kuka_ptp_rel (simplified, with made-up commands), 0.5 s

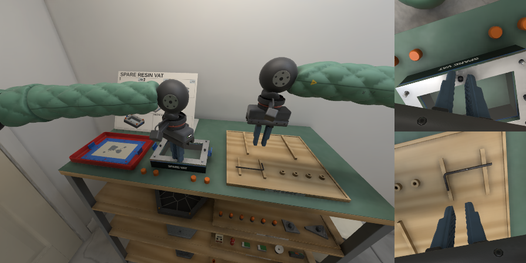R joints 120 66 -100 135 -69 94 -95, 514 -271 102, -1 0 -100, 28 96 0, 16. L joints 101 33 -86 128 103 -92 49, 531 5 53, 0 0 -100, 72 69 0, 16. Torso joints 456. Base. Camera 150 -14 378, 85 -11 -51, -13 -99 0

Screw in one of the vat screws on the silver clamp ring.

R: PTP_REL {A1 -0.06, A2 0.01, A3 -0.04, A4 0.03, A5 -0.08, A6 -0.05, A7 0.00}
L: PTP_REL {A1 3.83, A2 0.15, A3 -4.04, A4 -0.11, A5 1.52, A6 3.46, A7 57.44}
